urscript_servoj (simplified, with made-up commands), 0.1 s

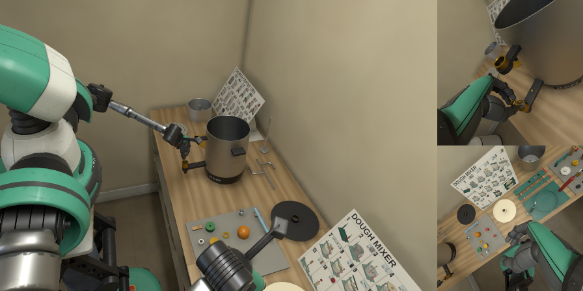R joints -17 76 41 117 -82 92 -87, 376 -339 467, 5 79 -61, 48 -56 -68, 30, tips 15 24 125, 24 69 125, 6 69 125, -10 40 66, -22 39 60. L joints 26 61 -51 111 21 -90 107, 414 352 154, 0 0 -100, -48 -88 0, 8, tips 16 -35 125, 24 -60 125, 6 -57 126, -10 -41 58, -22 -41 52. Torso joints 415. Base. Camera 215 -615 1034, 27 72 -64, 95 -30 6
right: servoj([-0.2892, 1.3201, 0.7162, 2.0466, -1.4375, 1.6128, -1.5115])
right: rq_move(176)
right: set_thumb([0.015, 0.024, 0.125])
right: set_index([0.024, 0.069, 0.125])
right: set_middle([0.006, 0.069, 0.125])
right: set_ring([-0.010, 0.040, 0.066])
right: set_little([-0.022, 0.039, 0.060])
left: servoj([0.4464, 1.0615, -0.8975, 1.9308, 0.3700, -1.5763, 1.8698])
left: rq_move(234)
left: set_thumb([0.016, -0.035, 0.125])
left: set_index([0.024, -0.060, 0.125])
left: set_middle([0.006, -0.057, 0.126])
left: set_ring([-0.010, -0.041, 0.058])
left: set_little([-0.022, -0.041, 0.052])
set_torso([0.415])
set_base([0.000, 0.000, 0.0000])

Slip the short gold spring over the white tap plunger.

right: set_ring([-0.010, 0.040, 0.065])
right: set_little([-0.021, 0.039, 0.060])
left: servoj([0.4403, 1.0530, -0.9028, 1.9167, 0.3588, -1.5644, 1.8733])
left: rq_move(255)
left: set_thumb([0.015, -0.042, 0.123])
left: set_index([0.023, -0.057, 0.124])
left: set_middle([0.006, -0.052, 0.124])
left: set_ring([-0.010, -0.042, 0.057])
left: set_little([-0.021, -0.041, 0.052])
set_base([0.000, 0.000, -0.0001])
